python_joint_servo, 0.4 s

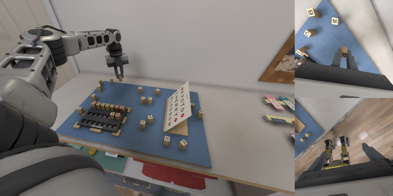R joints 125 52 -90 127 -56 99 -102, 290 -170 264, 0 0 -100, 0 -100 0, 110. L joints 103 62 -113 55 101 -84 54, 486 539 98, 1 0 -100, 89 -46 0, 17. Torso joints 349. Base. Head 37 40. Camera 108 51 431, 61 46 -65, 60 -80 0
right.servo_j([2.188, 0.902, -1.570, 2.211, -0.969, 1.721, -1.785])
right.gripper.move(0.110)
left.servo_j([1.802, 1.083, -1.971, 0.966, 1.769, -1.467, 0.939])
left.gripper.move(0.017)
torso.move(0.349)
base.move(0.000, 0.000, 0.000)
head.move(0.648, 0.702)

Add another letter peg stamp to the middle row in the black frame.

left.servo_j([1.921, 1.383, -1.963, 1.546, 1.632, -1.525, 1.662])
left.gripper.move(0.000)
